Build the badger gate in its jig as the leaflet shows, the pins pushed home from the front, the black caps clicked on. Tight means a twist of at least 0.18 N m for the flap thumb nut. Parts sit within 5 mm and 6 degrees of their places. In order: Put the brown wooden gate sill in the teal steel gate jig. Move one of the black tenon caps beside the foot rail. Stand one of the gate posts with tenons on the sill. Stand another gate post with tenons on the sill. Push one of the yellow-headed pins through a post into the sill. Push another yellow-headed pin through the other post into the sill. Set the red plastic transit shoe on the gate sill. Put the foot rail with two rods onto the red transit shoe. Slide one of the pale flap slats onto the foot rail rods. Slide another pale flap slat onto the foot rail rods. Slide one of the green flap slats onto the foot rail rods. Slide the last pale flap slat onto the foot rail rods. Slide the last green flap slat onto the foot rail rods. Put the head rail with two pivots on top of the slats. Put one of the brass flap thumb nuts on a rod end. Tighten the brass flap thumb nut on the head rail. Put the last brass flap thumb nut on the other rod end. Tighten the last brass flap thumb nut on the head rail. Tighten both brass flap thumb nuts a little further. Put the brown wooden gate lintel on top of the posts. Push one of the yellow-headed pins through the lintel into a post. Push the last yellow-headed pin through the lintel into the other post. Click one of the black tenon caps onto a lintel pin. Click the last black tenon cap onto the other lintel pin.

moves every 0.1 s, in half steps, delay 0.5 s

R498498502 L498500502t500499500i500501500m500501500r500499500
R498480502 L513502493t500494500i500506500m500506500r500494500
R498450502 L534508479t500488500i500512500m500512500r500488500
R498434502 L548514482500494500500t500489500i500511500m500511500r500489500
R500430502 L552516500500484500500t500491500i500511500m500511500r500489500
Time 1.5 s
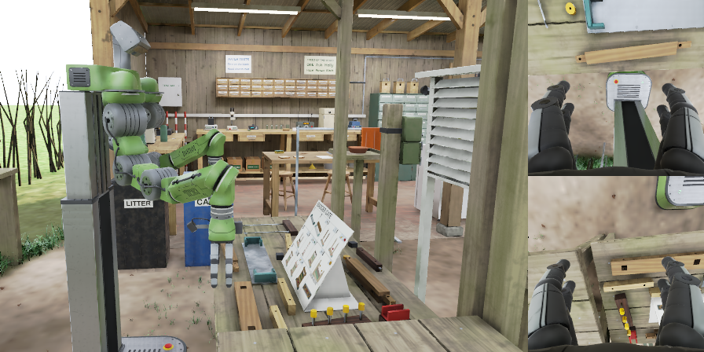C510 R475611518500600500493500600126t518426647i518574647m482574647r482426647e421562571 L449603696500600500507500400126t518574647i518426647m482426647r482574647e378568706

R498448502 L548514524498474498500t500494500i500511500m500511500r500489500e542510497
R498476502 L541514545498466498500t500495500i500511500m500511500r500489500e532506505
L534514557500464498500t500495500i500504500m500504500r500496500e527504508
L533512559500464498500t500493500i500504500m500504500r500496500e527500508
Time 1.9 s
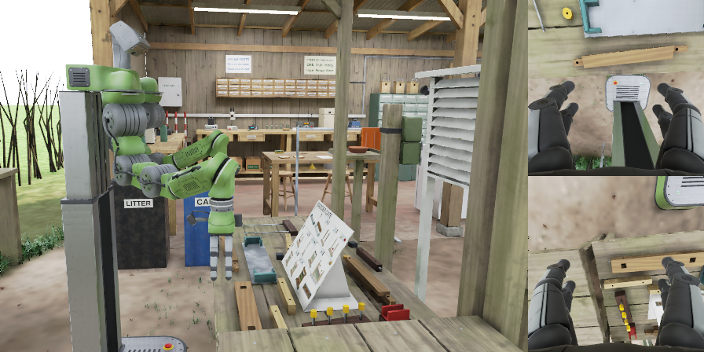C510 R475604518500600500493500600126t518426647i518574647m482574647r482426647e422560571 L454604693499600500508500400113t518565647i518435647m482435647r482565647e382568706

L534512557500462498500t500498500i500509500m500509500r500491500e529498510
L534512557502462498500t500480499i500537494m500537494r500463494e529498512
R498498502 L533512559502464498500t500499500i500499500m500499500r500501500e531500512
Re502498500 L533512559500464498500t500501499i500489500m500489500r500511500e535508515
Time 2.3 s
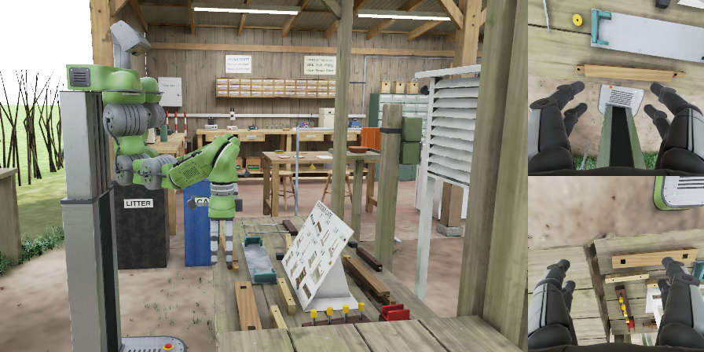C510 R475596518500600500493500600126t518426647i518574647m482574647r482426647e422554570 L464608699499600500529500404092t518556647i518448647m482448647r482552647e391570705

L534512557500464498500
L534512557502464498500t500502500
L534512557500462498500
L534514557500462500500
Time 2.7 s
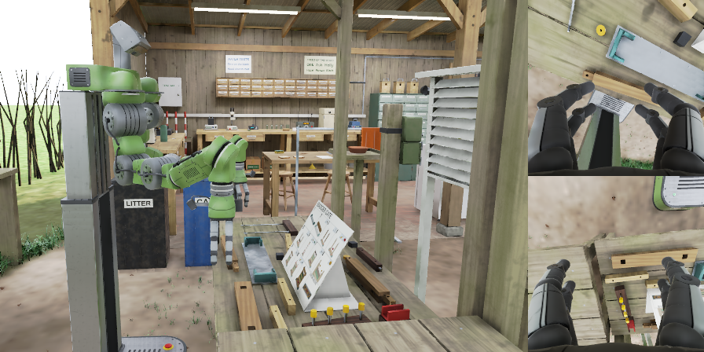C510 R475596518500600500493500600126t518426647i518574647m482574647r482426647e422554570 L473611711499600500554500416057t518543647i518469645m482469645r482531645e398569707

L534512557502464500500
L532512557502464498500
L532512557500464498500
L534512557500464498500
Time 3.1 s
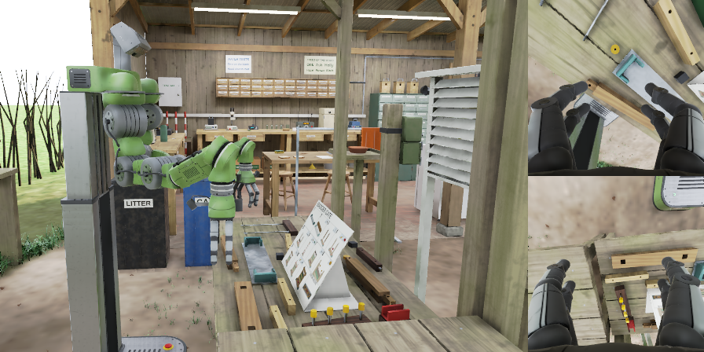C510 R475596518500600500493500600126t518426647i518574647m482574647r482426647e422553570 L481614723500600500575500434081t518549647i518451646m482451646r482549646e406571711

L534512557500464498500
L534514557502462498500
L534512557502464498500
L534512557500464498500
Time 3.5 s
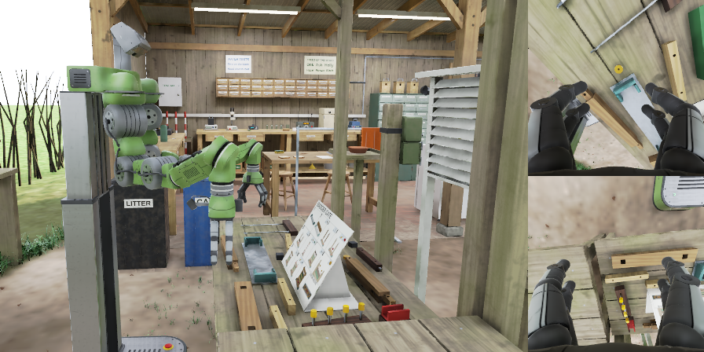C510 R475596518500600500493500600126t518426647i518574647m482574647r482426647e422553570 L489617735499600500591501458082t518549647i518451646m482451646r482549646e415572716

L534512557500464498500
L534512557502462498500
L530510551502466498500
L523508542500474498500
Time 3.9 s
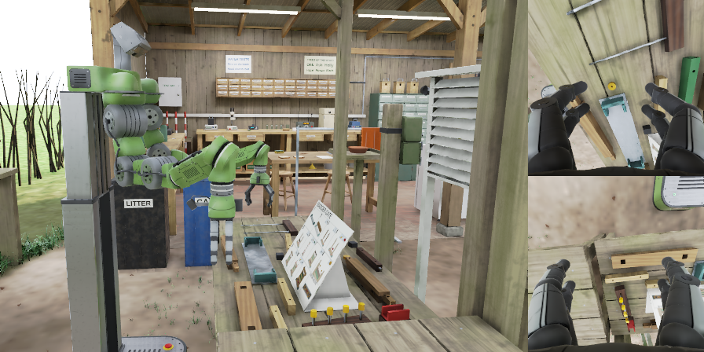C510 R475596518500600500493500600126t518426647i518574647m482574647r482426647e422553570 L497620748499600500599501485082t518549647i518451646m482451646r482549646e424571722

L514506525500484498500
hold
hold
hold
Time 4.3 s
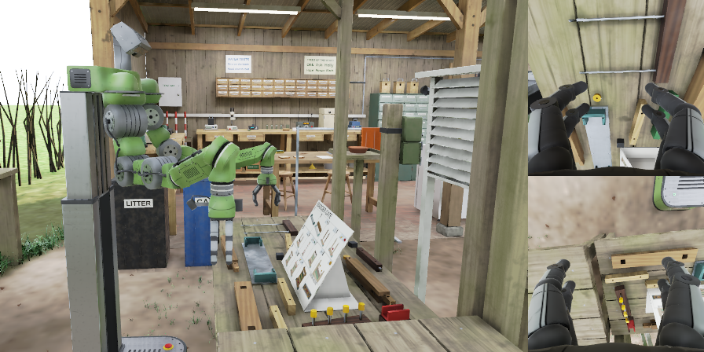C510 R475596518500600500493500600126t518426647i518574647m482574647r482426647e422553570 L505623760499600500599501513082t518549647i518451646m482451646r482549646e433566729

hold
hold
hold
R496496502 L496498502
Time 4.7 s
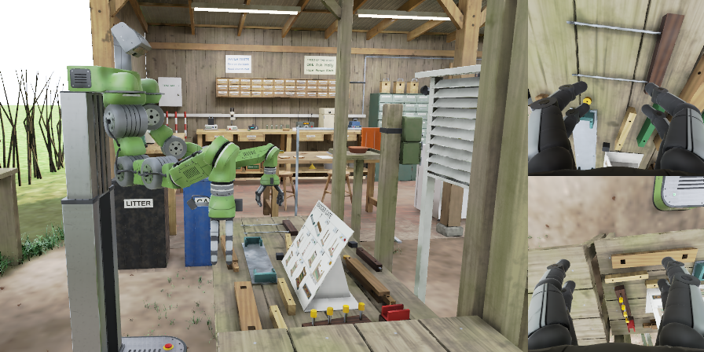C510 R475596518500600500493500600126t518426647i518574647m482574647r482426647e422553570 L508624764500600500597500523082t518549647i518451646m482451646r482549646e437563733

R496496502 L496498502
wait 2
B501500499
B506502496
B515506491
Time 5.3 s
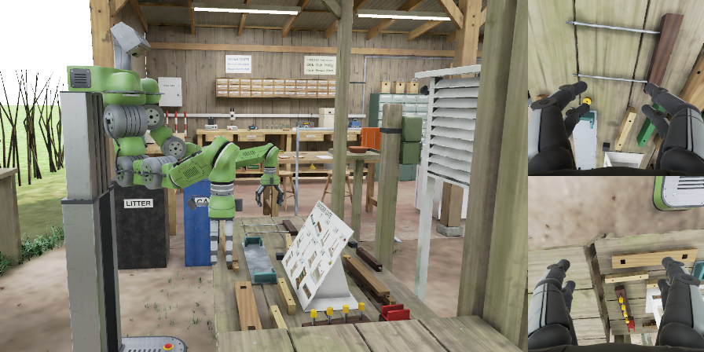C510 R475595518500600500493500600126t518426647i518574647m482574647r482426647e422553570 L508624764500600500597500523082t518549647i518451646m482451646r482549646e437563733

B526509485
B535512480
B542514477
B547516474
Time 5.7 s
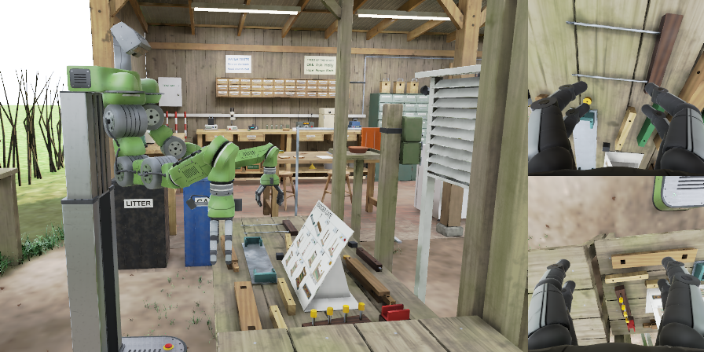C510 R475595518500600500493500600126t518426647i518574647m482574647r482426647e422553570 L508624764500600500597500523082t518549647i518451646m482451646r482549646e437563733

B549517472
B548516472
B545515474
B540513477
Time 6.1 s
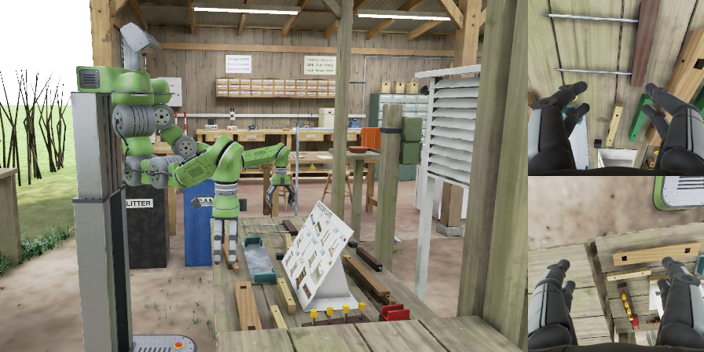C510 R479595517500600500498500600126t518426647i518574647m482574647r482426647e429553572 L525624761500600500598500518082t518549647i518451646m482451646r482549646e450563734

B533511480
B525509485
B515506491
hold
